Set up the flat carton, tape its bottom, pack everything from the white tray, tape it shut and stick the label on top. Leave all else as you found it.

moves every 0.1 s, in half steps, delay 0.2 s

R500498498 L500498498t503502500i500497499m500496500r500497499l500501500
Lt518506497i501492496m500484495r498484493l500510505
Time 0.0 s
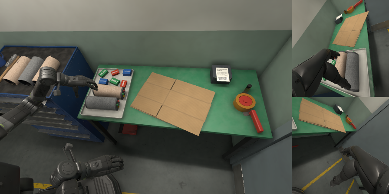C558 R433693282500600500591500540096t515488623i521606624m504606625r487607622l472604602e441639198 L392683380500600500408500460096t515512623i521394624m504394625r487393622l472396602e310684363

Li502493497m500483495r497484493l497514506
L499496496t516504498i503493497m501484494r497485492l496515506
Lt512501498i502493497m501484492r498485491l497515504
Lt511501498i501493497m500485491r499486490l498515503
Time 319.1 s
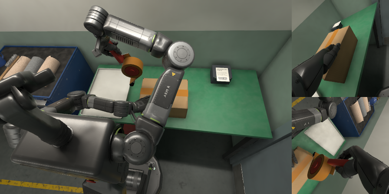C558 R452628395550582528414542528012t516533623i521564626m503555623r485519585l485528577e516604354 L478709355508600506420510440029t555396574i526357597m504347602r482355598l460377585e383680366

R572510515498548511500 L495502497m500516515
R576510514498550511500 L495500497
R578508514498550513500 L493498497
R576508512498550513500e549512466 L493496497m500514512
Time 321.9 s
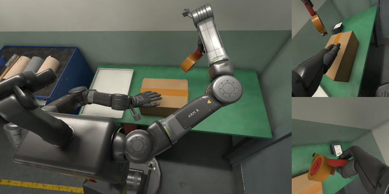C558 R557648408484598487583520553012t515532623i521563626m503555623r485519585l485528576e550619325 L478697355504600503420505440029t555396574i526357597m504347602r482355598l460377585e387675368

R573520496506550499500 L498486498
R566516494508546499500 L497488496
R548512495506536499500 L497492496
R532506496504524499500 L497494496
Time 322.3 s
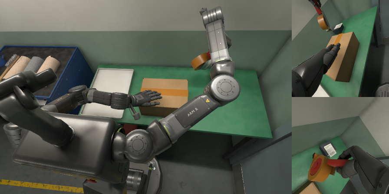C558 R572653408482598497596518521012t515532623i521563626m503555623r485519585l485528576e549621327 L478694355504600503420505440029t555396574i526357597m504347602r482355598l460377585e388673369

R512500498
R504496497502504500500 L496496499
hold
R497492496502500502500
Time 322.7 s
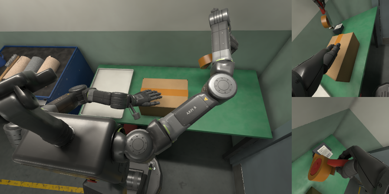C558 R580656407482598502598518503012t515532623i521563626m503555623r485519585l485528576e548622329 L478694354504600503420505440029t555396574i526357597m504347602r482355598l460377585e388673369

hold
hold
B500497499
R496494499502500502500 B499488495
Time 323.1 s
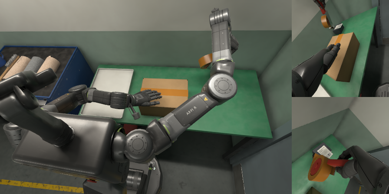C558 R580656407482598503598518503012t515532623i521563626m503555623r485519585l485528576e548622329 L478693354504600503420505440029t555396574i526357597m504347602r482355598l460377585e388673370

B498476489
B497465483
B497457479
B497452477
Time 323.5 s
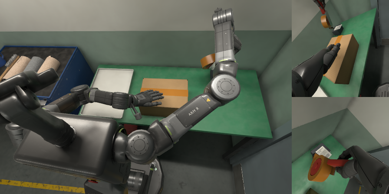C558 R585655405482598504598518502012t515532624i521563626m503555623r485519585l485528576e554622326 L482693353505600503419505441029t555396574i526357597m504347602r482355598l460377585e394673369

B496450476
R494492499 B496453477
B497459480
B498469485
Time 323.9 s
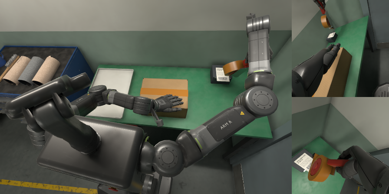C558 R614657388482598505598519495012t515532623i521563626m503555623r485519585l485528576e575622312 L508694343504600503416505447029t555396574i526357597m504347602r482355598l460377585e419673366

B498480491
B499491496
hold
hold
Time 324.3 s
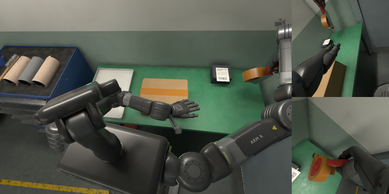C558 R633656375482598506598519490012t515532623i521563626m503555623r485519585l485528576e590622301 L524694336504600503413505451029t555396574i526357597m504347602r482355598l460377585e436673363

hold
hold
hold
hold
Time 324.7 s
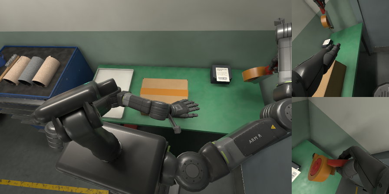C558 R631656375482598506598518491012t515532624i521563626m503555623r485519585l485528576e590622301 L523693336505600502413505451029t555396574i526357597m504347602r482355598l460377585e436673363

hold
hold
R496504499t500513497i499489497m501500502r504508516l498507516
R496518499502502502500t500501501i500497499m501498502r503532537l487525533
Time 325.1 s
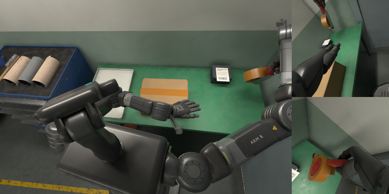C558 R632656375482598506598519490012t515532623i521563626m503555623r485519585l485528576e590622301 L524694336504600502413505451029t555396574i526357597m504347602r482355598l460377585e437673362

R495542497504504501500i500496499m501497501
R494560499506504501500m500494500
R494572499508504500500t502518495i499489497m500496497r498508504
R492574500508504500500t504533488i499482494m501492495
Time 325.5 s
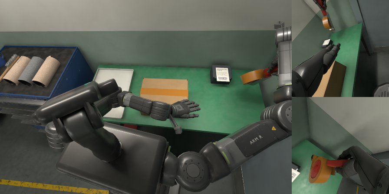C558 R632661375482598507598519489015t514530625i522563626m504556626r489543618l475547606e591624300 L524693336504600502413505451029t555396574i526357597m504347602r482355598l460377585e437673362

R493572497506504501500t506542479i498476490m501489493
R495566493t506540480i498475489m501488493
R497556472502496498500i498473489m501487493r500499500l500499500 L498498498
R499546449499490496500i501471488e520514443
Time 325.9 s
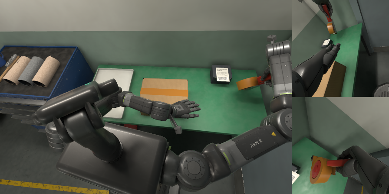C558 R631676375482598511597519488012t514533625i521564627m504556626r487551622l472553609e593631297 L524693336504600502413505451029t555396574i526357597m504347602r482355598l460377585e437673362

R499540433499484492500t506538481e523508428
R499540431497480493500m501493496e519508427
R497552433494478491500e515510428
R497562442494478489500i496472489e510510437
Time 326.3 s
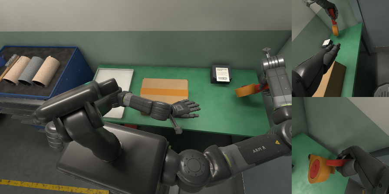C558 R631687368485598510598516493009t514534624i524564627m503552624r487550622l472552609e596635287 L524693336504600502413505451029t555396574i526357597m504347602r482355598l460377585e437673362

R497572450492478489500l501499499e505512452
R498576456490478490500e503510461
R497578464490480492500t505538480i489472488m501494497l502498499
R494578469491482494500t504539480i487471487l502499500
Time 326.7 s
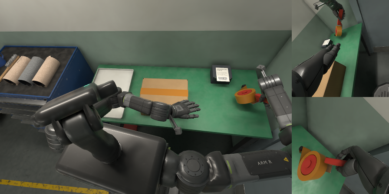C558 R632697355492599507599507507008t516534624i531563626m504551624r487550622l472552609e598637273 L524693335504600502413505451029t555396574i526357597m504347602r482355598l460377585e437673362

R495574474491484496500t505538481m501495498l505498499
R499566482493488495500t504531484i497470487m501494497l505497499
R498556488495492497500t503527486i500475490m500496498l503498499
R495548495t502523488i500481492l500499499
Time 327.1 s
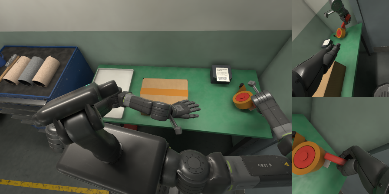C558 R631713349497600503598502520000t516543621i520560625m504548622r487550622l473552609e598639268 L524693335504600502413505451029t555396574i526357597m504347602r482355598l460377585e437673362

R495544495500496498500l498500500
R495540497499496496500i498479491m500497498r500499500
R497528496l500499500
R498516498500498498500t503519490i493484493l502497499
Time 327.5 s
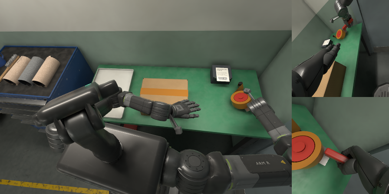C558 R631724347498600501597501524000t518549620i527553624m504545621r487550622l475551608e598642269 L524693335504600502413505451029t555396574i526357597m504347602r482355598l460377585e437673363

R500506498i496483492r500499500
Ri497482491m501497499l501498499
R498496500498500498500t505517491i498481491
Rl500499500
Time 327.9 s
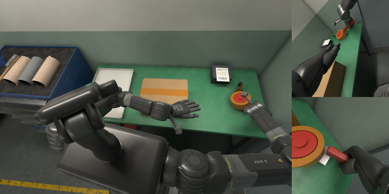C558 R631729346500600501597500525000t515551619i522553624m504545621r487549622l475550608e597644270 L524693336504600502413505451029t555396574i526357597m504347602r482355598l460377585e437673363

R498496500l499500500
Rt502509496i499489496m500498500
R498492500t500501500i501499500m499500500l501500500
R498490500t500499500i501500500m500501500r500501500l500501500
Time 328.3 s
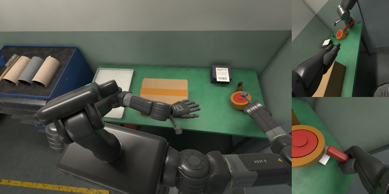C558 R631729346500600500597500526000t515551619i521554625m505545621r487549622l474549608e597644270 L524693336504600502413505451029t555396574i526357597m504347602r482355598l460377585e437673363

R498490500t500498500i501500499m500502500r500502500l501502500
R498486498t500497500i500500499m500503500r500503500l500502500
R498472498t499496500i500501499m500504500r500504500l500503500
R498444500t499484504i500508500m500511502r500510500l498512501
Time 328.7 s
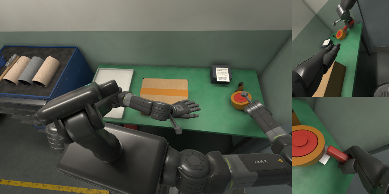C558 R632728346500600500597500525000t516550619i522557626m504546621r487549622l474550607e597644270 L524693336504600502413505451029t555396574i526357597m504347602r482355598l460377585e437673363

R498416500t498471505i500516499m499522504r500520500l499519502
R498410498t498466505i500521499m500526504l499520502
R496428499t499475502i498519498m500518502l499514501e503472481
R498456498t500492501i498507500m500510501r500508500l500509500
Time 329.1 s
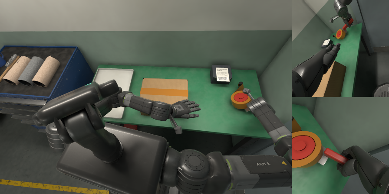C558 R632718347500600500597500525009t515537622i522566625m504556623r487560622l473562609e598641267 L524693336504600502413505451029t555396574i526357597m504347602r482355598l460377585e437673363

R498478500t500501500i499497501
hold
Ri500495501
hold
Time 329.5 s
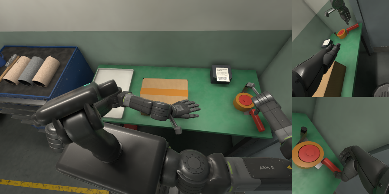C558 R631709346500600500597500525047t515516624i521580625m504575625r487574622l473577610e598637265 L524693335504600502413505451029t555396574i526357597m504347602r482355598l460377585e437673362

R498498498 B500499501
B498493508
B495481520
B492468535
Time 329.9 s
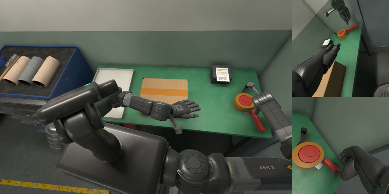C558 R631708347500600500597500525043t515518624i521575626m504576625r487576622l473578610e598637265 L524693336504600502413505451029t555396574i526357597m504347602r482355598l460377585e437673362

R507502495 B490459545
B489453551
B489453550
B490458546
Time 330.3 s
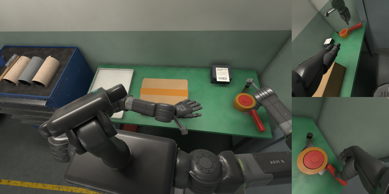C558 R635708356500600500594500534042t515518624i521575626m504576625r487576622l473578610e610637271 L529693335504600503418505443029t555396574i526357597m504347602r482355598l460377585e440673353

B492466537
B494478525
B497491511
hold
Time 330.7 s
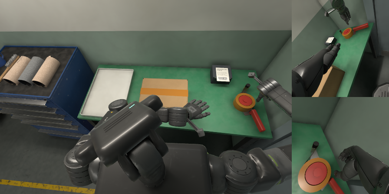C558 R640709369500600500588500547042t515518624i521575626m504576625r487576622l473578610e626637283 L538693334503600504427505432029t555396574i526357597m504347602r482355598l460377585e446673341

hold
hold
hold
hold
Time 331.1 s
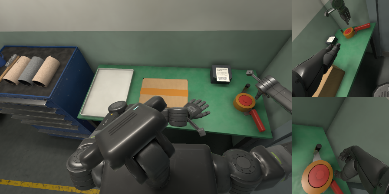C558 R639708372501600500587500549042t515518624i521575626m504576625r487576622l473578610e628637284 L537693335504600503428505431029t555396574i526357597m504347602r482355598l460377585e446673339

hold
hold
hold
hold
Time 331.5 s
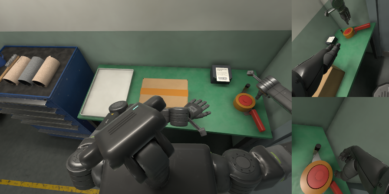C558 R640709372500600500587500548042t515518624i521575626m504576625r487576622l473578610e628637284 L539694334503600503428505431029t555396574i526357597m504347602r482355598l460377585e447673339

hold
R492498510503500493500t500502500i500497500m500497500r500497500l500499500 L485498507500502500500
R482498522508498486500t500504500i500495500m500495500r500495500l500497500 L467496519500506502500
R461496542514494475500i500494500m500495500r500494500 L438494538498512502500
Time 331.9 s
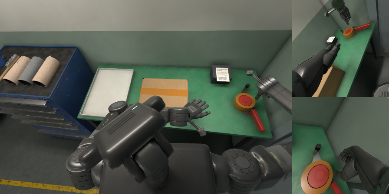C558 R640708372500600500587500549042t515518624i521575626m504576625r487576622l473578610e628637284 L538693335504600503428505431029t555396574i526357597m504347602r482355598l460377585e447673339

R446494559520488466500t500504500i500495500m500495500r500495500l500497500 L414490553496516503500
R437494563525482463500t500503500m500496500l500497500 L398490562497518505500
R438494557530476466500t500503500l500496500 L392490565499518504500
R443494541531472472500t500501500m500499500l500496500 L392490565497520505500
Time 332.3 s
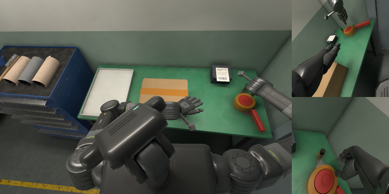C558 R634708379515599508584483551033t515522624i521569626m504570625r487570622l473575610e626640290 L528693341502600502423503436029t555396574i526357597m504347602r482355598l460377585e434672340

R449494530532468476500t501506499i500496499m500498499 L394488565497520505500
R451496522532466478500t500501500i500499500m500499500 L394488565497520505500
R450500518533462480500t500504500i500497500m500498500 L392490565499520504500e404460476
R446504516531460482500t501510498i500495499m500497500e497516496 L392490565499520504500
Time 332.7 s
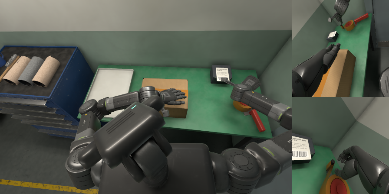C558 R624707390531589532568455559028t515525624i521567625m504567625r487568622l473570610e624644294 L507691354499600500415499447029t555396574i526357597m504347602r482355598l460377585e411666339

R444510515531460482500t500500501i500501500m500501500e496516501 L390490566497518505500
R442516515529458482500 L392490565497518505500
R439524514525458483500t499494501 L392492565497520505500
R441526509523458483500 L396490563499520504500
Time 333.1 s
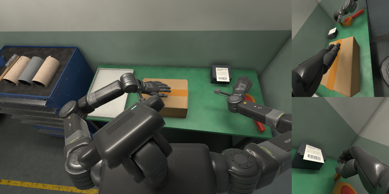C558 R613707395530575558544435561017t516532623i521563625m504565625r487568622l473570610e623648293 L486689367496600499409496459029t555396574i526357597m504347602r482355598l460377585e394659333

R445528500521460484500 L401490558499518504500
R460522495516468487500 L425492543499514504500
R474514493510478490500 L448494528499510504500
R487504496 L476498513
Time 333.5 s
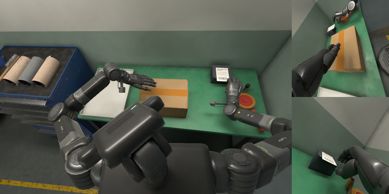C558 R602713398519562577519421559026t515526624i521567625m504567625r487568622l473570610e621654295 L465688380494600498405493471029t555396574i526357597m504347602r482355598l460377585e386654329

L491498504
hold
hold
hold
